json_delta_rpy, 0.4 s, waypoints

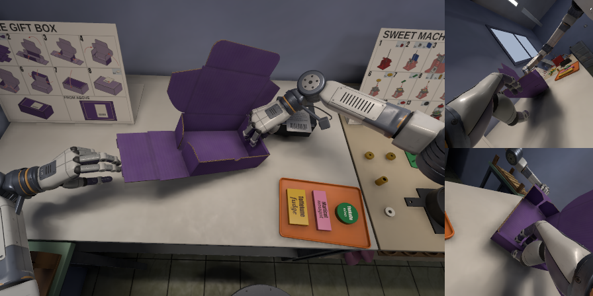R 621 -105 49, 0 27 -96, -12 96 27, 3, tips 16 36 124, 24 55 125, 1 54 124, -10 42 56, -22 42 51. L 603 297 121, 4 -77 -63, -3 63 -78, 46, tips 15 -16 125, 24 -77 126, 6 -78 125, -10 -40 66, -22 -39 60. Camera 314 118 631, 47 -18 -87, -31 -95 3

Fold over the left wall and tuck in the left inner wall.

{"right": {"position": {"x": -0.3, "y": -0.3, "z": -14.9}, "rotation": {"roll": -1.2, "pitch": 0.5, "yaw": -0.3}, "grip": 0.00, "thumb": {"thumb_x": 3.9, "thumb_y": 35.6, "thumb_z": -18.0}, "index": {"index_x": -4.4, "index_y": -17.2, "index_z": -7.7}, "middle": {"middle_x": 4.3, "middle_y": -15.1, "middle_z": -7.8}, "ring": {"ring_x": -0.2, "ring_y": 0.2, "ring_z": -0.1}, "little": {"little_x": 0.3, "little_y": 0.0, "little_z": -0.1}}, "left": {"position": {"x": 5.2, "y": -64.6, "z": 32.3}, "rotation": {"roll": 0.5, "pitch": 0.1, "yaw": 0.1}, "grip": 0.49, "thumb": {"thumb_x": 0.1, "thumb_y": 0.7, "thumb_z": -0.5}, "index": {"index_x": -0.7, "index_y": -0.5, "index_z": -0.8}, "middle": {"middle_x": 0.0, "middle_y": 0.1, "middle_z": 0.0}, "ring": {"ring_x": 0.0, "ring_y": 0.0, "ring_z": -0.4}, "little": {"little_x": 0.2, "little_y": 0.0, "little_z": 0.0}}}
